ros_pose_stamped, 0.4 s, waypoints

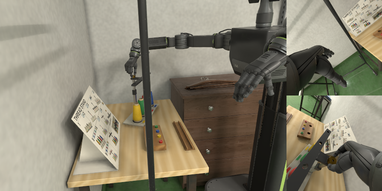R 628 -371 267, 0 0 -100, 58 81 0, 12, tips 13 22 104, 13 55 105, 5 36 60, -8 34 53, -18 33 48. L 370 422 397, 0 0 -100, -100 0 0, 81, tips 13 10 103, 18 -89 104, 3 -90 105, -11 -90 102, -24 -88 86. Base. Camera 725 894 605, -11 -93 -35, -99 14 -6
right_pose: {position: {x: 0.6284, y: -0.3715, z: 0.2670}, orientation: {x: -0.305, y: -0.952, z: 0.002, w: 0.001}}
right_gripper: {position: 0.0116}
right_thumb: {thumb_x: 0.0125, thumb_y: 0.0216, thumb_z: 0.1039}
right_index: {index_x: 0.0126, index_y: 0.0552, index_z: 0.1048}
right_middle: {middle_x: 0.0055, middle_y: 0.0365, middle_z: 0.0603}
right_ring: {ring_x: -0.0084, ring_y: 0.0341, ring_z: 0.0532}
right_little: {little_x: -0.0181, little_y: 0.0330, little_z: 0.0484}
left_pose: {position: {x: 0.3702, y: 0.4216, z: 0.3969}, orientation: {x: 0.707, y: -0.707, z: 0.000, w: 0.001}}
left_gripper: {position: 0.0806}
left_thumb: {thumb_x: 0.0126, thumb_y: 0.0103, thumb_z: 0.1033}
left_index: {index_x: 0.0177, index_y: -0.0890, index_z: 0.1043}
left_middle: {middle_x: 0.0033, middle_y: -0.0895, middle_z: 0.1053}
left_ring: {ring_x: -0.0106, ring_y: -0.0901, ring_z: 0.1021}
left_little: {little_x: -0.0237, little_y: -0.0879, little_z: 0.0858}
base: {forward: 0.0000, left: 0.0000, turn_left: 0.000}

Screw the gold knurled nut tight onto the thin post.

right_pose: {position: {x: 0.6279, y: -0.3719, z: 0.2675}, orientation: {x: -0.624, y: -0.782, z: 0.001, w: 0.000}}
right_gripper: {position: 0.0000}
right_thumb: {thumb_x: 0.0136, thumb_y: 0.0366, thumb_z: 0.1002}
right_index: {index_x: 0.0145, index_y: 0.0399, index_z: 0.1001}
right_middle: {middle_x: 0.0055, middle_y: 0.0364, middle_z: 0.0560}
right_ring: {ring_x: -0.0083, ring_y: 0.0341, ring_z: 0.0505}
right_little: {little_x: -0.0169, little_y: 0.0330, little_z: 0.0461}
left_pose: {position: {x: 0.3695, y: 0.4217, z: 0.3971}, orientation: {x: 0.707, y: -0.707, z: -0.001, w: 0.001}}
base: {forward: -0.0001, left: 0.0001, turn_left: 0.000}
